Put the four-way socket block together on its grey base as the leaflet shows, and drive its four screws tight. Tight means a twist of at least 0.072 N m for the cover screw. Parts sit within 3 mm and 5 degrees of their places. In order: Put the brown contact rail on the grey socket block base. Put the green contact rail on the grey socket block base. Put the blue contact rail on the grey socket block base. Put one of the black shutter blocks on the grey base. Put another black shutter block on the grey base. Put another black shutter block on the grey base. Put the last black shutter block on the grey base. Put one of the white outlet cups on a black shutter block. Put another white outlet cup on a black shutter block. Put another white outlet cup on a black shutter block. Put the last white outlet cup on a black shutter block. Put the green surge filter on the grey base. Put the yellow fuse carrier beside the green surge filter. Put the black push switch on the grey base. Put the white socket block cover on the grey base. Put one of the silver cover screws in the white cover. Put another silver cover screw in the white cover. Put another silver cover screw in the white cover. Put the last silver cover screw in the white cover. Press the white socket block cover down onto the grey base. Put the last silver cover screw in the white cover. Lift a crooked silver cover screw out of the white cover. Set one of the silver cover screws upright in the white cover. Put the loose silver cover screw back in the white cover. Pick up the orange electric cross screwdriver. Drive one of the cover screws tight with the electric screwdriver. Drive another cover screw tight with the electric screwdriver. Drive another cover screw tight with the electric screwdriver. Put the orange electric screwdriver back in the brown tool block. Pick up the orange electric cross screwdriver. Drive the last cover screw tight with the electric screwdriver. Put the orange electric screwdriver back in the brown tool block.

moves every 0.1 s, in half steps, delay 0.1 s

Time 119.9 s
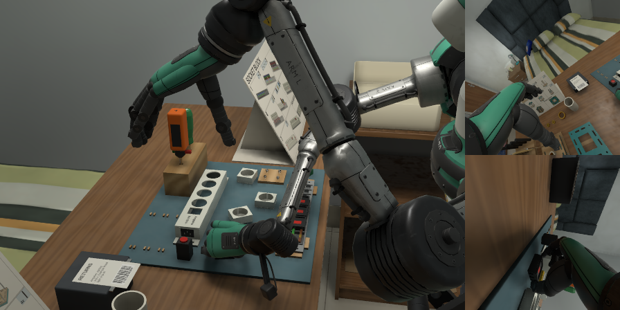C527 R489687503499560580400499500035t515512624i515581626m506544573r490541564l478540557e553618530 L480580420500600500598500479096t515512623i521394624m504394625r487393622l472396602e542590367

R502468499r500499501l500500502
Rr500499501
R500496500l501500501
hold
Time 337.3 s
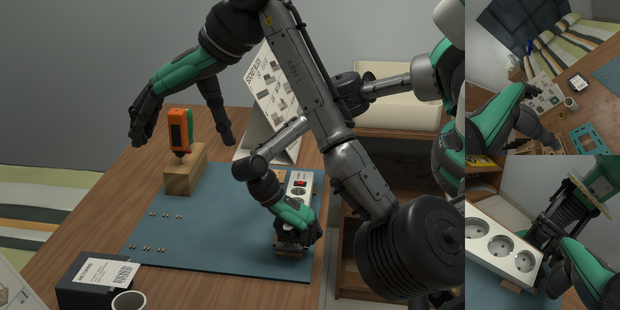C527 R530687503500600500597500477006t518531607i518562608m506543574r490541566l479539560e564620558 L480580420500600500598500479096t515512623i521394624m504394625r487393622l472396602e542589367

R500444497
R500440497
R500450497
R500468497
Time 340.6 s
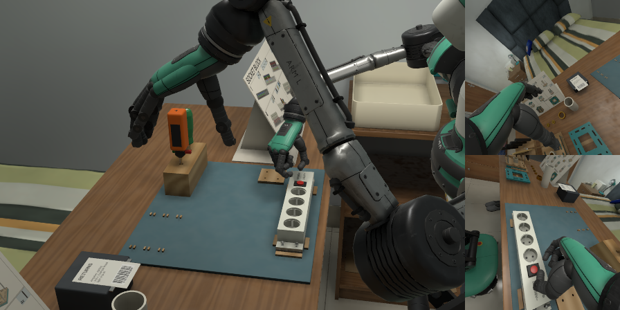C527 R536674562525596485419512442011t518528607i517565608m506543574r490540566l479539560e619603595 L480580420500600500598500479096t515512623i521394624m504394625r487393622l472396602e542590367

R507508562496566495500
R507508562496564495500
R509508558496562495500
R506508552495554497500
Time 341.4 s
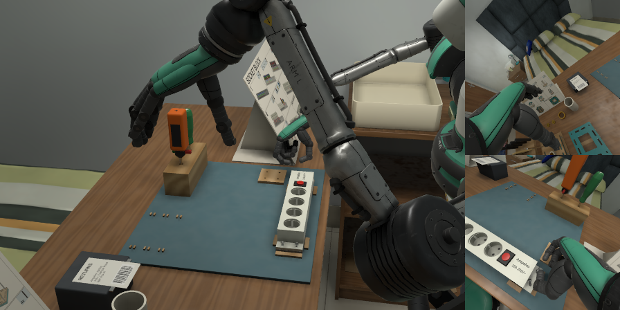C527 R538679581511593465402516509011t518528607i517565608m506543574r490540566l479539560e633596595 L480579420500600500598500479096t515512623i521394624m504394625r487393622l472396602e542590367

R500540500
R500526500501500502500
R502510499
hold
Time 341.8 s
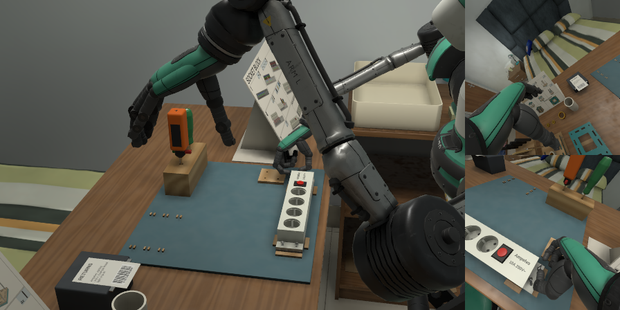C527 R538686581511593464402516510011t518528607i517565608m506543574r490540566l479539560e630599595 L480580421500600500598500479096t515512623i521394624m504394625r487393622l472396602e542590367

hold
hold
R499506498
R497514497
R499520496
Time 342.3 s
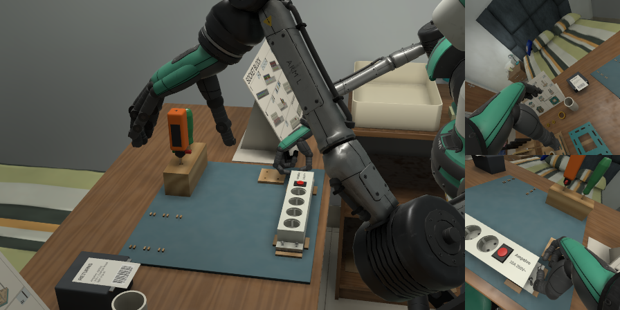C527 R538686581511593465402516510011t518528607i517565608m506543574r490540566l479539560e630599595 L480580420500600500598500478096t515512623i521394624m504394625r487393622l472396602e542590367

R500518497
R500512500
R500504500501502502500
R500500500
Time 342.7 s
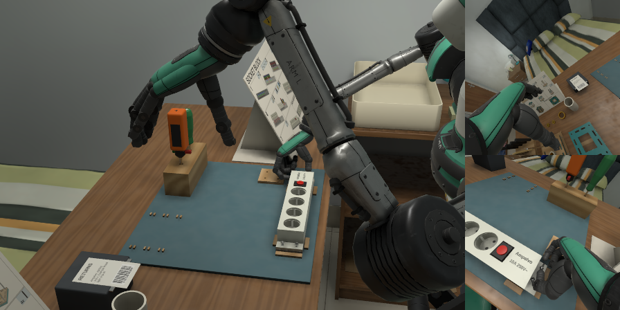C527 R538690580511593465402516510011t518528607i517565608m506543574r490540566l479539560e629600595 L480580421500600500598500479096t515512623i521394624m504394625r487393622l472396602e542590367

Rt500503500i501497500
Rt500505500i501494500
hold
Ri500494499
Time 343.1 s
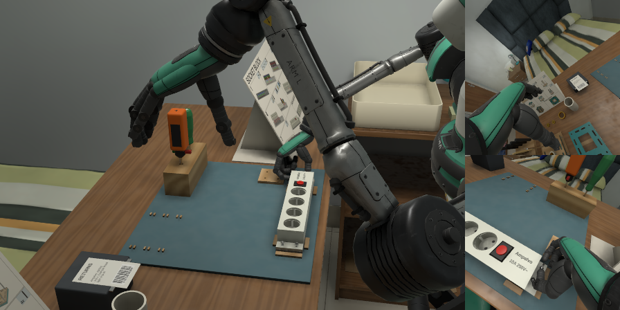C527 R538690580510593465402515511007t518531607i518562608m506543574r490540566l479539560e629600595 L480580420500600500598500479096t515512623i521394624m504394625r487393622l472396602e542590367

Rt500497499i500499499
Rt500499498i500498498m500500499r500500499l500500499
Rm500500497r500500497l500500498
Rt500502499i500498499l500500497
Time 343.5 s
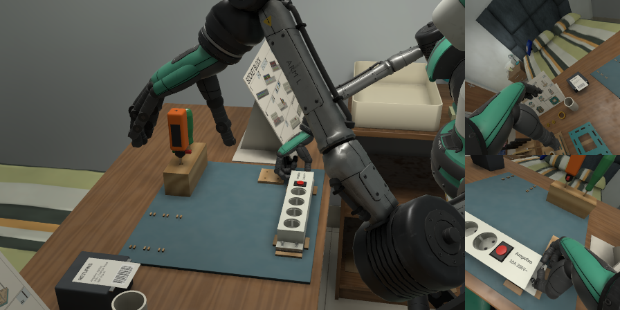C527 R537690580510593465402515511005t518531606i518559607m506543574r490540566l479539560e629600595 L480580420500600500598500479096t515512623i521394624m504394625r487393622l472396602e542590367

Rt500501500m500500497r500500497
Rt500501500m500500497r499501498l500501498
Ri500498500l500501498
Rt500501500r500501499
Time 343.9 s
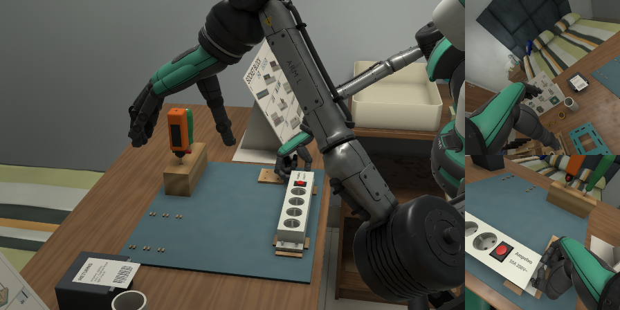C527 R537690580510593465402515511004t518532606i518558607m506543570r490540562l479539556e629600595 L480580420500600500598500479096t515512623i521394624m504394625r487393622l472396602e542590367

R500498500
R500496500
R500490500
R500480500t500502499i501497499m500500499
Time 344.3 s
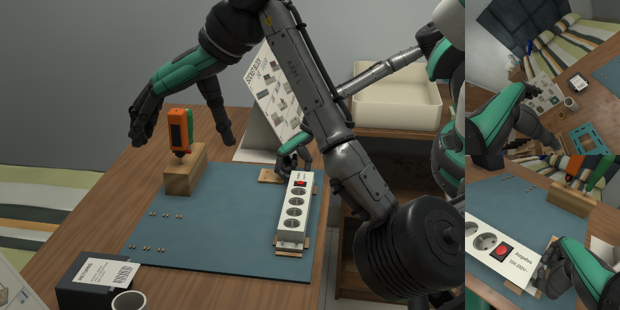C527 R537689580510593465402515511004t518532606i518558608m506543569r490541561l478540555e629600595 L480580420500600500598500479096t515512623i521394624m504394625r487393622l472396602e542590367

R500472500
R500470500
R499464498
R491452495
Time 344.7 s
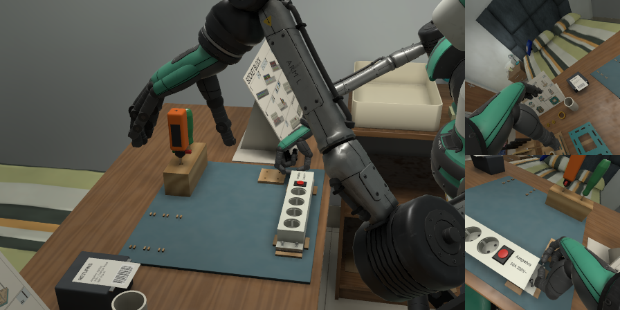C527 R537685580510593465402515511003t518533606i519559608m507543568r490541561l478540555e631598595 L480580420500600500598500479096t515512623i521394624m504394625r487393622l472396602e542590367

R477450488500498500500
R466460481500496500500
R460476476498490501500
R461488478500482503500
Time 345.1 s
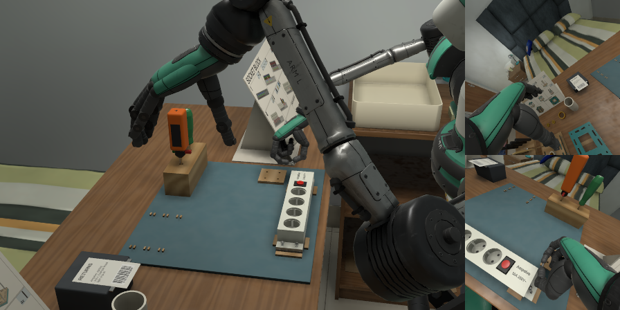C527 R534676578511593465402515510003t518533606i519559608m506543568r490541561l478540555e631598595 L480579420500600500598500479096t515512623i521394624m504394625r487393622l472396602e542590367

R466498481499476506500
R470500483501474507500e464510501
R474502485501474507500
R476500486501474507500
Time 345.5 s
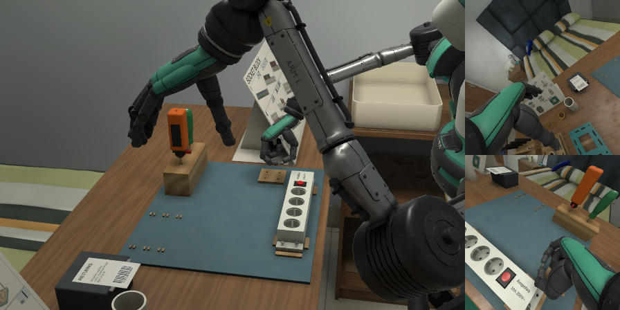C527 R527675574513593467401512495003t518533606i519559608m506543568r490541561l478540555e624601595 L480580421500600500598500478096t515512623i521394624m504394625r487393622l472396602e542590367

R479504487498472507500
R479502487498472507500
R480504488498472507500
R480504488497472505500
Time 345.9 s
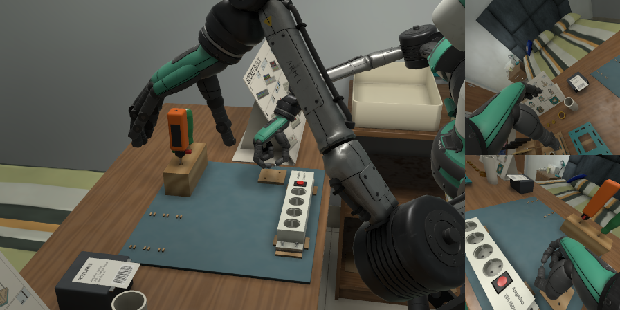C527 R522675572514594469403507476003t518533606i519559608m506543568r490541561l478540555e617603595 L480580420500600500598500479096t515512623i521394624m504394625r487393622l472396602e542590367

R481504490497472505500
R481506490498472507500
R481506490498474507500
R483508488497474505500
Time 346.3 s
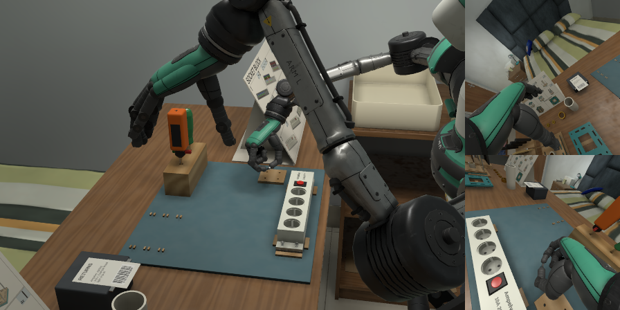C527 R518676570516594470409503458003t518533606i519559608m506543568r490541561l478540555e610607594 L480580421500600500598500479096t515512623i521394624m504394625r487393622l472396602e542590367

R484508490497472505500t500500501i500496497
R482510491497472505500
R482514491497472505500
R484518490495472504500
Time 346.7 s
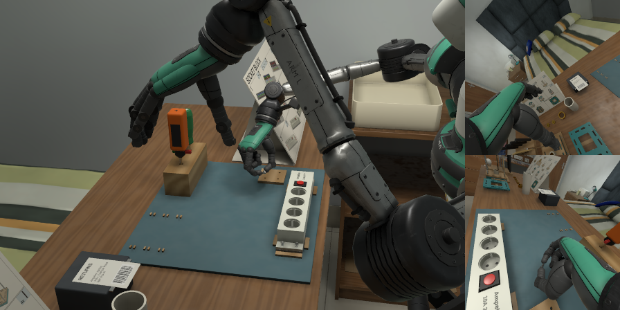C527 R514678568518594472419498441003t518533607i518558608m507543568r490541561l478540555e602611591 L480580421500600500598500479096t515512623i521394624m504394625r487393622l472396602e542590367

R485526491495474504500
R485536491497478503500
R489544493498482501500
R495544497
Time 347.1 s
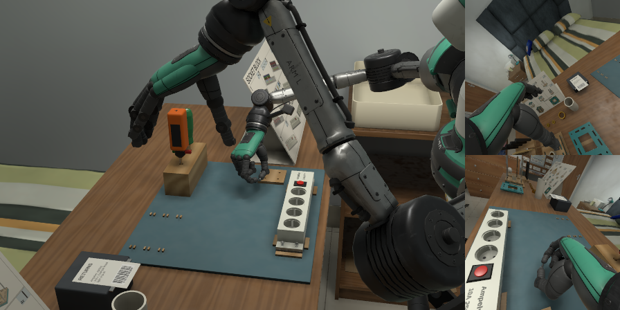C527 R511684566521594472431494428003t518532607i518558608m507543568r490541561l478540555e593616586 L480580421500600500598500479096t515512623i521394624m504394625r487393622l472396602e542590367

R500534500
R503518500501500502500t500501498
hold
R500498500
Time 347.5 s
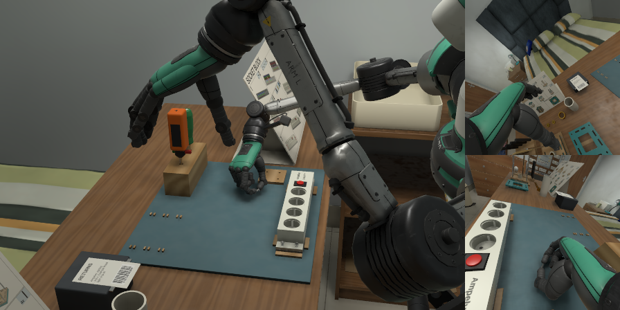C527 R511691566522594473434494425003t518532607i518558608m507543568r490541561l478540555e589620583 L480580421500600500598500479096t515512623i521394624m504394625r487393622l472396602e542590367

hold
hold
hold
R500506500
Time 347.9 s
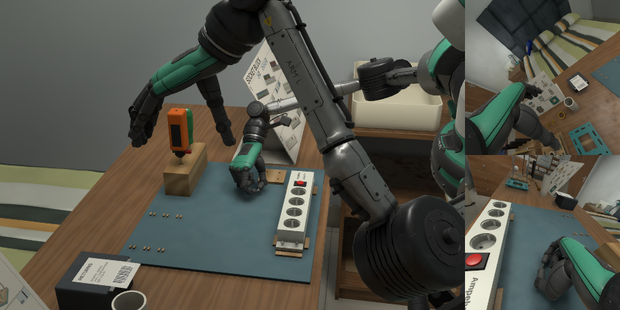C527 R511691566521594473434494425003t518532606i518558608m507543568r490541561l478540555e590620583 L480580420500600500598500479096t515512623i521394624m504394625r487393622l472396602e542590367

R500512503
R500514503497500500500
R498512501i500497499
R500508500t500501500i500499500
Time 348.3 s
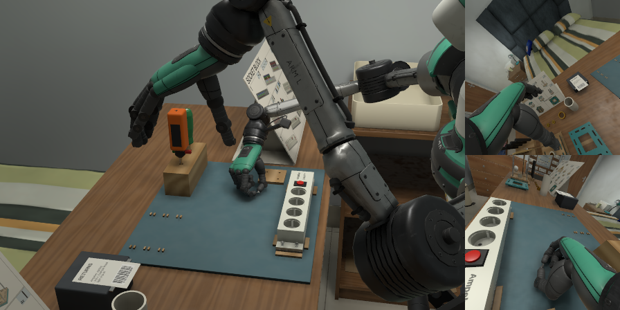C527 R510693566522594472434493425003t518532606i518558608m507543568r490541561l478540555e589621582 L480580420500600500598500479096t515512623i521394624m504394625r487393622l472396602e542590367

Rt500499500i500501500
Rt500498500
Rt500497500i500502500
R500500500t500496500i499506500m500500502r500500501l500500501
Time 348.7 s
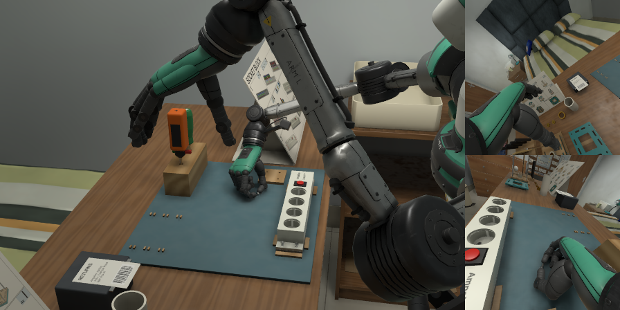C527 R510693566522594472434493425005t518531606i518559608m507543568r490541561l478540555e588621582 L480580420500600500598500479096t515512623i521394624m504394625r487393622l472396602e542590367

Rt499498500m500500504r500500502l500500502
Rm500500505
R500498500r500500502l500500502
R500488500500502500500t500501500r500500502
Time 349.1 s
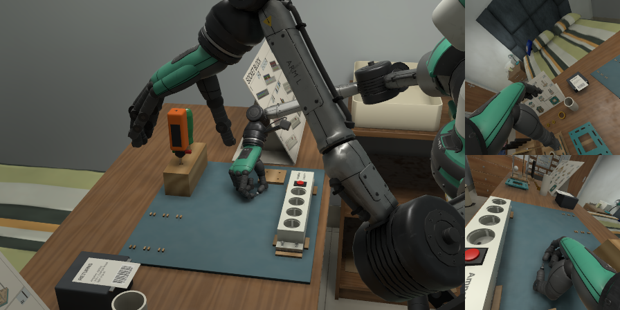C527 R510693566522594472434493425011t518528606i517565608m507543572r490541563l478540557e588621582 L480580420500600500598500479096t515512623i521394624m504394625r487393622l472396602e542590367

R501478502500504500500
R501478502500514500500r500500502l501500501e522480521
R501488502502524499500m500500501r500499501
R501494502502530499500r500499501l500499501
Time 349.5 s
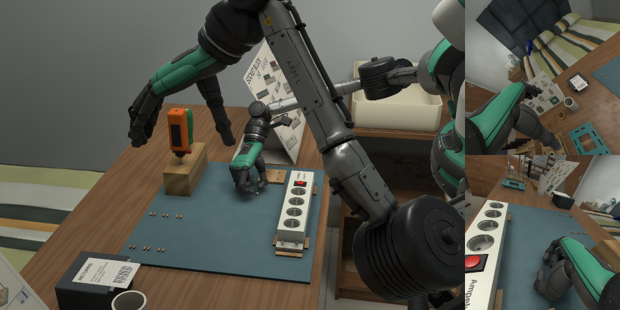C527 R510690566520594471430493429010t518529606i517565608m507543573r490541565l479540559e590619584 L480580420500600500598500478096t515512623i521394624m504394625r487393622l472396602e542590367

R504498502500532500500l500499501
R503498503500534500500
R503498503500534500500
R501496502502532499500
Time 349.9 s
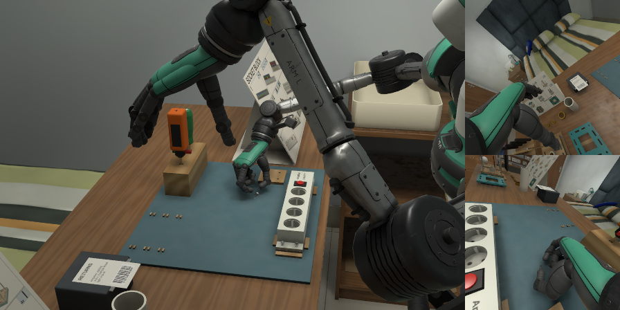C527 R510690567514594468416494447010t518529606i517565608m507543574r490540566l479539560e598617588 L480580421500600500598500478096t515512623i521394624m504394625r487393622l472396602e542590367

R501496502502532499500
R501498502500532500500
R503500500499534498500
R503500500500534497500
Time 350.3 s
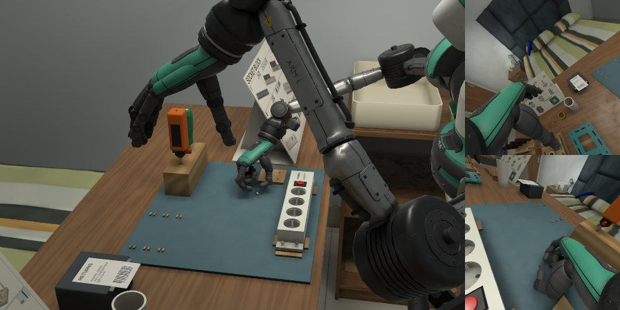C527 R510689567507594466406495467010t518529606i517565608m507543574r490540566l479539560e605614591 L480580420500600500598500479096t515512623i521394624m504394625r487393622l472396602e542590367

R501498502502534499500
R503498503502532499500
R501498502500532500500
R501498502500532500500
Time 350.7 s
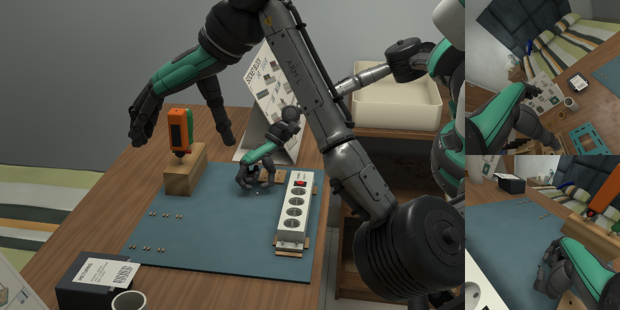C527 R511689567500594466401496490010t518529606i517565608m507543574r490540566l479539560e610611593 L480580420500600500598500479096t515512623i521394624m504394625r487393622l472396602e542590367

R503500500500534497500
R501498502500534497500
R501498502499534498500e505484503
R501498502500534500500
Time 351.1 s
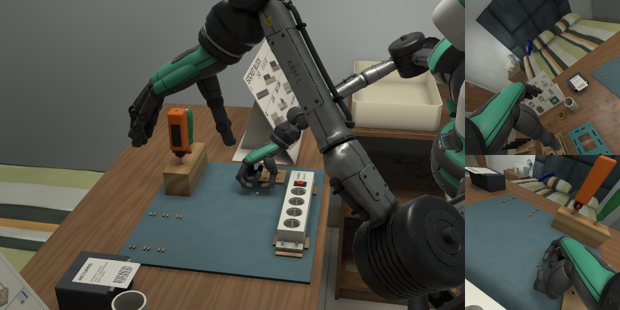C527 R511689567493594466401497513010t518529606i517565608m507543574r490540566l479539560e612608594 L480580421500600500598500479096t515512623i521394624m504394625r487393622l472396602e542590367

R501498502500534500500
R503500500500534497500
R501498502499534498500
R501498502500534500500
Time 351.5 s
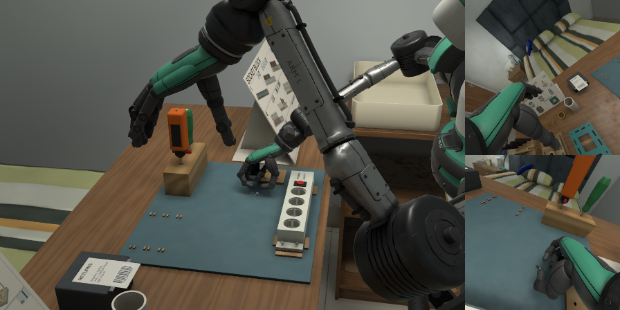C527 R511689568487594468406499535010t518529606i517565608m507543574r490540566l479539560e614607594 L480580421500600500598500478096t515512623i521394624m504394625r487393622l472396602e542589367

R501500502500534500500
R501500502499534498500
R500500500499534498500
R500498500500534500500
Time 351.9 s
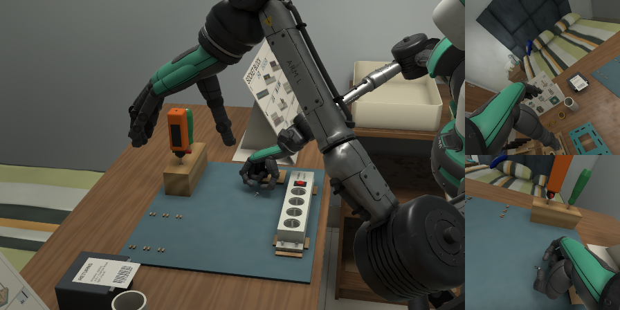C527 R511689568480594472417499556010t518529606i517565608m507543574r490540566l479539560e614609594 L480580420500600500598500479096t515512623i521394624m504394625r487393622l472396602e542589367

R500500500500532500500
R500500500499528498500
R502504499499522498500
hold
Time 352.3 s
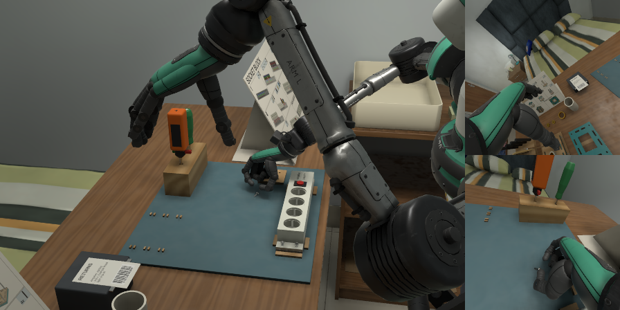C527 R511689568475594476431500572010t518529606i517565608m507543574r490540566l479539560e613611593 L480580420500600500598500479096t515512623i521394624m504394625r487393622l472396602e542589367

R501500502500504500500
hold
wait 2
R499502498502498499500i500499500
R499504498502494499500
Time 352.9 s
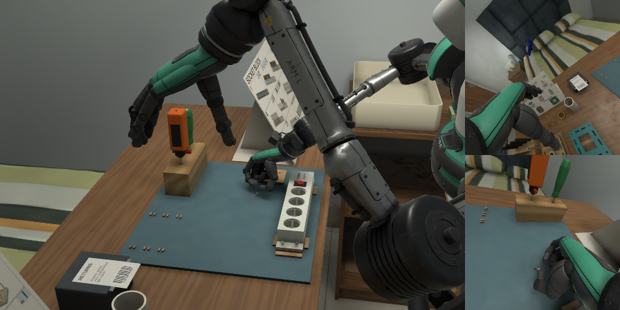C527 R511689568474594477433500574010t518529606i517565608m507543574r490540566l479539560e612612593 L480580420500600500598500479096t515512623i521394624m504394625r487393622l472396602e542589367

R499506498500490500500
R500504500500488500500
R500504500500488500500
R500502500500490500500
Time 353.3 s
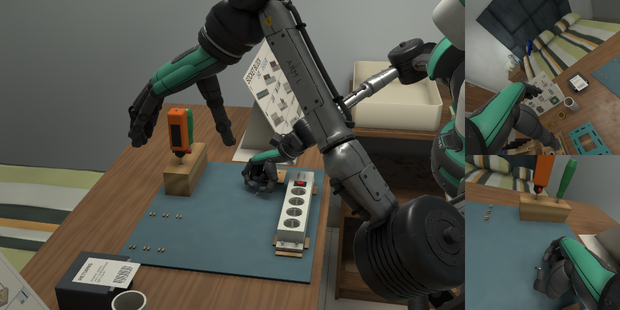C527 R511690568477594476428500569009t518529606i518564608m507543574r490540566l479539560e612612593 L480580421500600500598500479096t515512623i521394624m504394625r487393622l472396602e542589367

R500502500500490500500
R500502500500490500500
R499504498501488502500
R500506500501490502500
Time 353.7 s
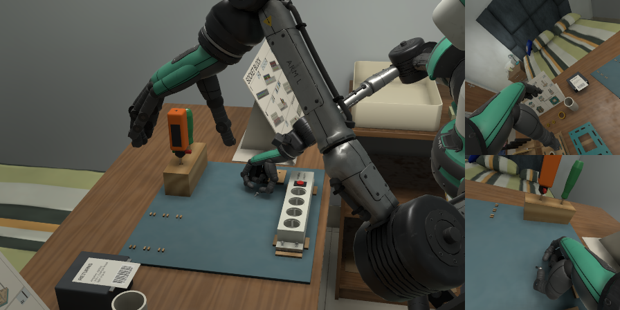C527 R511691568478594474423500564009t518529606i518564608m507543574r490540566l479539560e613612593 L480580420500600500598500479096t515512623i521394624m504394625r487393622l472396602e542589367

R502512499500494500500
R502516499
R500512497
hold
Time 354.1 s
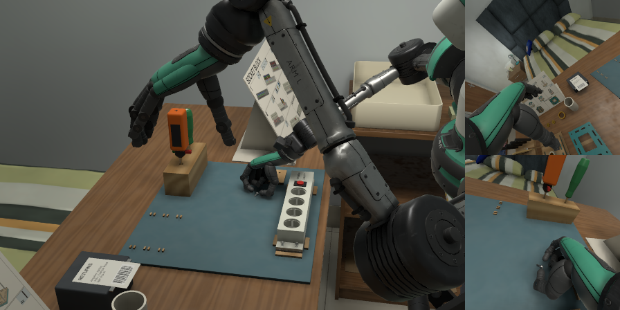C527 R511693568479594473421500561009t518529606i518564608m507543574r490540566l479539560e613612593 L480580421500600500598500479096t515512623i521394624m504394625r487393622l472396602e542589367

hold
Rt500503500i500497500
Rt500505500i501495500
Ri501495500
Ri501495500
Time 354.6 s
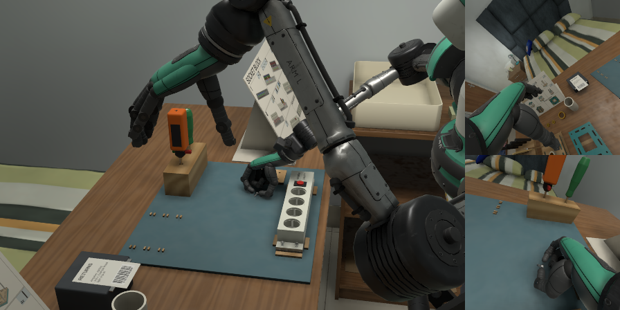C527 R511694568479594473421500561004t518533606i518561608m507543574r490540566l479539560e612612593 L480580420500600500598500479096t515512623i521394624m504394625r487393622l472396602e542589367

Ri500495500
Rt500502500i500495500
Rt500502500i501495500
Rt500503500i500499500
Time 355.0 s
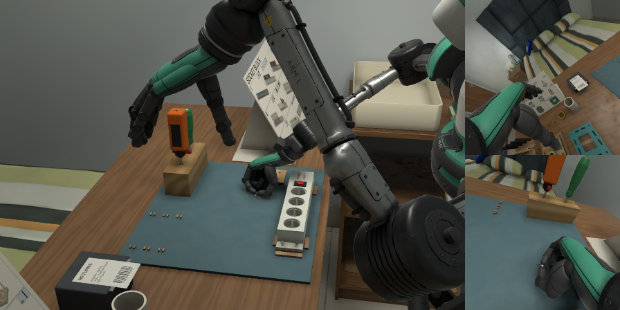C527 R511694568479594473421500561000t518535606i519555608m507543574r490540566l479539560e612612593 L480580420500600500598500479096t515512623i521394624m504394625r487393622l472396602e542589367

Rt500500499i500498498m500500499l500500499
Rm500500497r500500498l500501498
Rt500502499i500496499r500500497l501500497
Ri500497499m500500497l501500497
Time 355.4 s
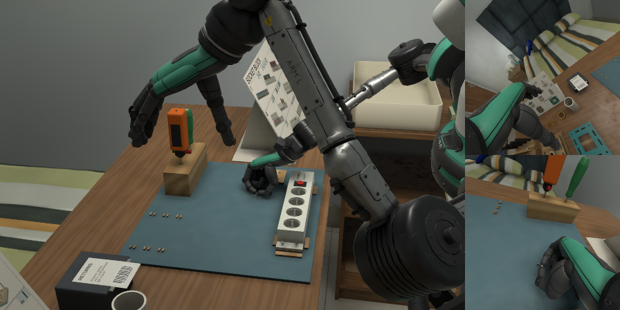C527 R511694568479594473421500561000t517535606i519554608m507543572r490540565l478539558e612612593 L480580420500600500598500479096t515512623i521394624m504394625r487393622l472396602e542589367

R500500500m500500497r500500498l500501498
Rr500501498
hold
Rl500500499
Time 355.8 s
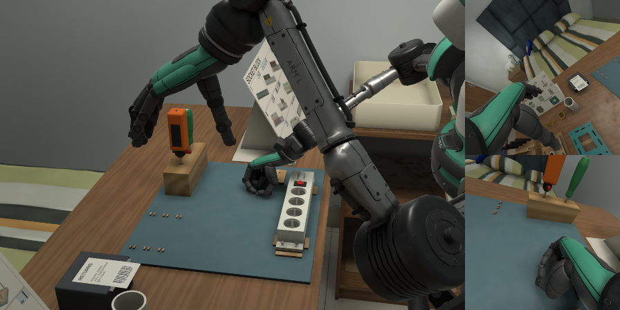C527 R511694568479594473421500561000t517535606i519554608m507543569r491541561l478540556e612612593 L480580420500600500598500479096t515512623i521394624m504394625r487393622l472396602e542589367

hold
R500498500
R500492500
R500482500
R500474500
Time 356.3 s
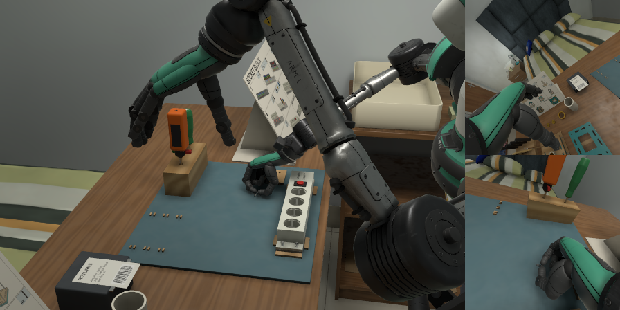C527 R511693568479594473421500561000t517535607i519554608m507543569r491541561l478540555e612612593 L480580421500600500598500479096t515512623i521394624m504394625r487393622l472396602e542589367

R500472500502498499500
R501476502505498496500
R501482507511500491500
R502488509515502487500e484492500
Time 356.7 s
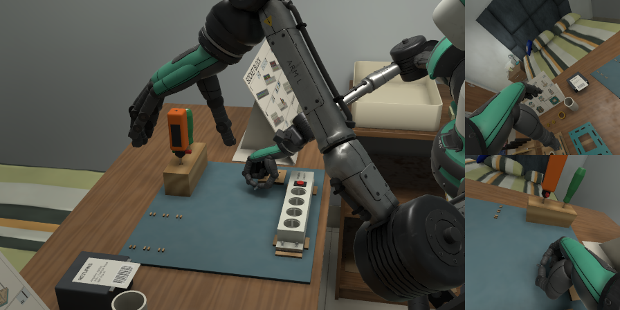C527 R511688568481595475421500561000t517535607i519554608m507543569r491541561l478540555e613610593 L480580420500600500598500479096t515512623i521394624m504394625r487393622l472396602e542589367

R502490512520500486500
R503494510521500485500
R503494510521500485500
R503494510521500485500
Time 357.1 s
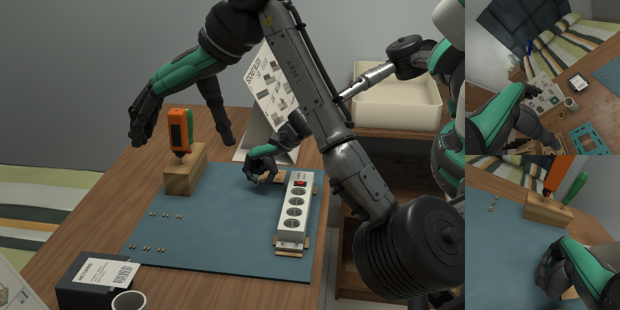C527 R512687571491599488421500561000t517535607i519554608m507543569r491541561l478540555e610609593 L480580420500600500598500479096t515512623i521394624m504394625r487393622l472396602e542590367

R502494512520500483500
R503496510520502483500
R503496510521502485500
R503498510521500485500
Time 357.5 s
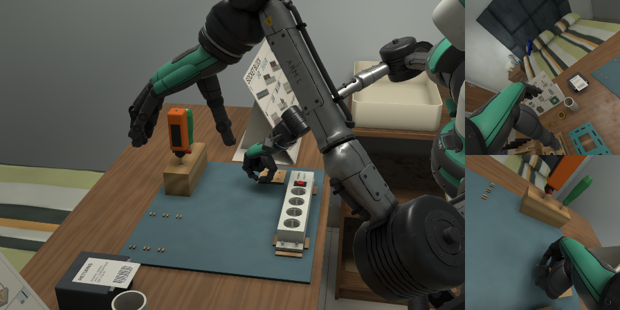C527 R513686574502600502421500562000t517535607i519553608m507543569r491541561l478540555e606610592 L480580421500600500598500479096t515512623i521394624m504394625r487393622l472396602e542590367

R502498512519500485500
R503498513519500485500
R503496510521500485500t501503498i500499500r499500499
R503496510521500485500
